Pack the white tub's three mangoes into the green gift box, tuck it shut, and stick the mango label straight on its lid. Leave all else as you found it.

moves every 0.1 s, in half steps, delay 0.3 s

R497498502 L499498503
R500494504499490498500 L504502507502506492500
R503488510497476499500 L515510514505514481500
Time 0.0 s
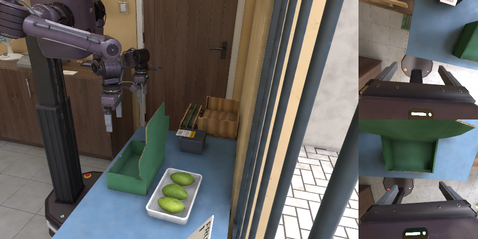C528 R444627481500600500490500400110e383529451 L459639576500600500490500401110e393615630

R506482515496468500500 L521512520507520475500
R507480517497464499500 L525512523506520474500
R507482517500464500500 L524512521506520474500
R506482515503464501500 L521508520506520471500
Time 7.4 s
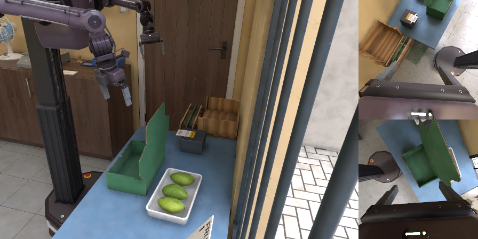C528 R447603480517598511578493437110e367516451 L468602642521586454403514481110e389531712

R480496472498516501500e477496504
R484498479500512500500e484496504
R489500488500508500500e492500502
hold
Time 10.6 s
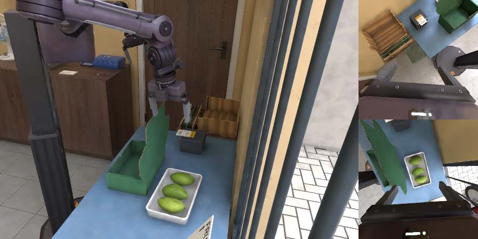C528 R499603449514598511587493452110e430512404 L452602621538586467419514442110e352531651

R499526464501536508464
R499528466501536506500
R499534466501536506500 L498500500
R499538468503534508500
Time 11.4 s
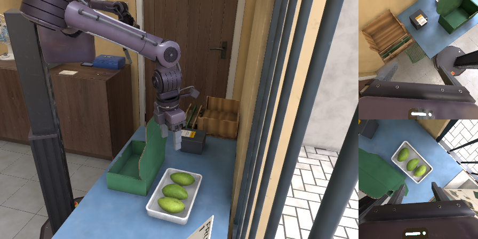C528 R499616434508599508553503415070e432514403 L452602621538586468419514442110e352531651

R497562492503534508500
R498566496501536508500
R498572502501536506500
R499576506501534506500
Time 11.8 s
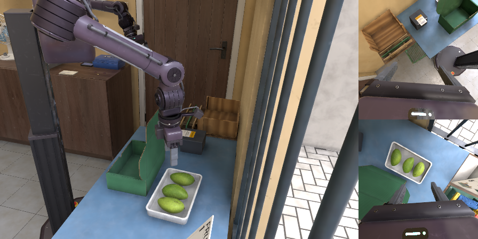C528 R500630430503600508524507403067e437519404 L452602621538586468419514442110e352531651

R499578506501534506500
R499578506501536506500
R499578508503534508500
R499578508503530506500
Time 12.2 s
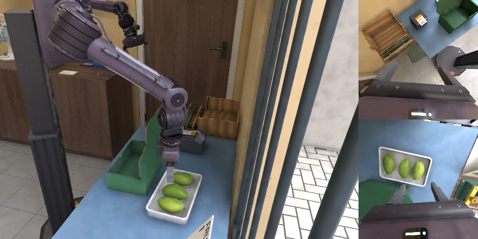C528 R500647430500600509496508400067e444529405 L452602621538586468419514442110e352531651

R497566506500520504500
R498548504500510500500
R498528502
R498514502
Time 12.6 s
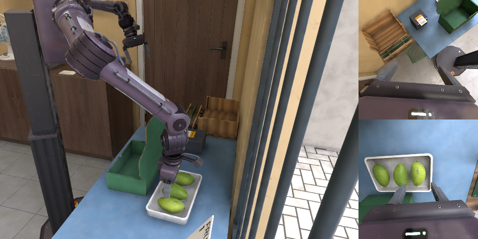C528 R500665432496599510472509404067e450542409 L452602621538587468419514442110e352531651

hold
hold
R500498500
hold
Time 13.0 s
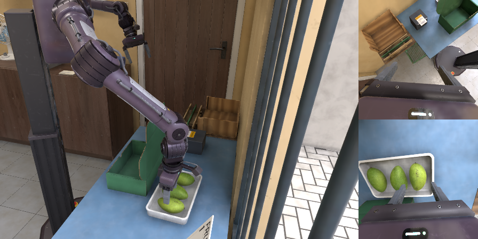C528 R500670432497599511469509405067e452547411 L452602621538586468419514442110e352531651

R498504502500502500500
R500532502497508494500
R502560504495514490500
R500560504497510492500
R502546504499504494500
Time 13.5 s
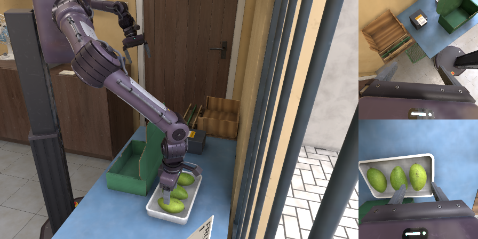C528 R500671432497599510469509405067e452548411 L452602621538586468419514442110e352531651

R500538502e512526517
R498532502
R500518504
hold
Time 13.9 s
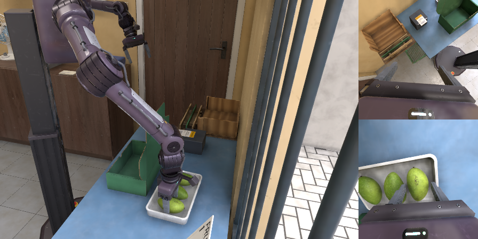C528 R501683433503600509463509408067e453556414 L452602621538586468419514442110e352531651

hold
R498498498500500500497
hold
R498498500
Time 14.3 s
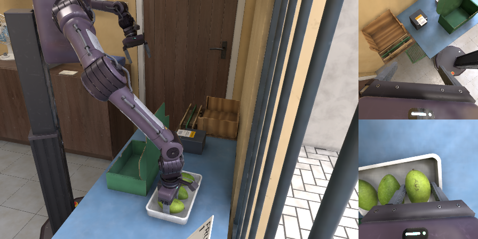C528 R501688434503600509463509408067e454559417 L452602621538586468419514442110e352531651

hold
hold
R498498500500500500497
hold
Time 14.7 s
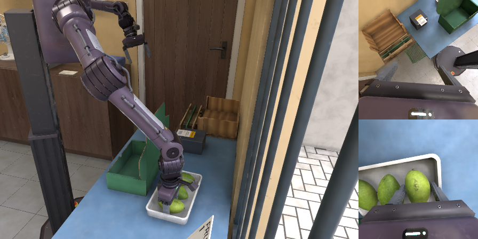C528 R501688434503600509463509408067e454559417 L452602621538586468419514442110e352531651

R498498500500500500497
hold
R498498500500500500497
hold
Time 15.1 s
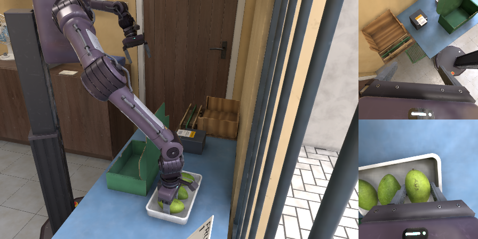C528 R501688434503600509463509408061e454559417 L452602621538586468419514442110e352531651

R498498500500500500497
R498498500500500500497
R498498500500500500497
hold
R498498500500500500497
hold
R498498500500500498497
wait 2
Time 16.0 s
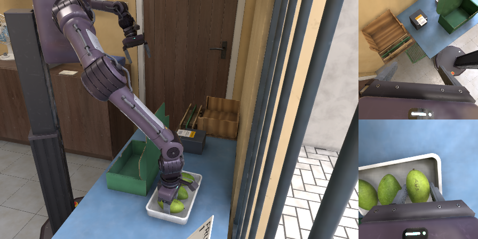C528 R501688434503600509463509408055e455559417 L452602621538586468419514442110e352531651

R498500498500500500497
hold
R497484494
R495458484
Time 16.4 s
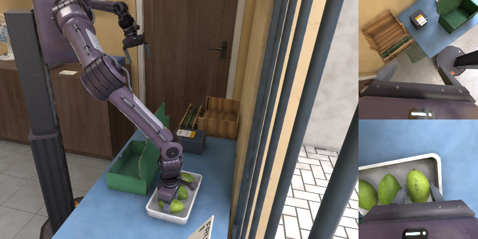C528 R501688434504600509463509408055e454559416 L452602621538586468419514442110e352531651

R492438477
R490432477
R490434473
R487438463498498500500
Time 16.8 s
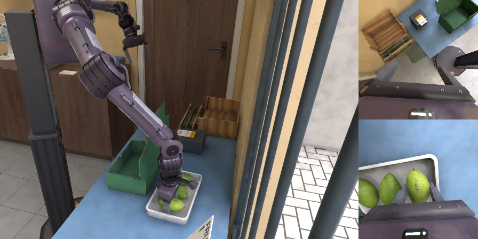C528 R501684432504600508463509408054e453555414 L452602621538587468419514442110e352531651

R483452449498492496500
R478470436497486494500
R462482437495486494500
R440490455495488494500
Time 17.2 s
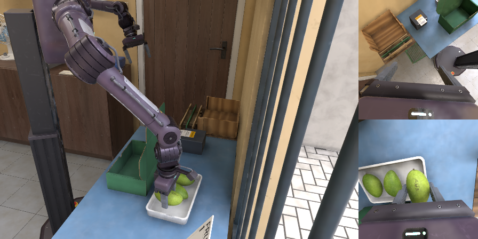C528 R499671427504600508463509407054e449543408 L452602621538586468419514442110e352531651

R426494477497488494500
R419494497498492496500
R419496509498494498500
R419498515500496498500
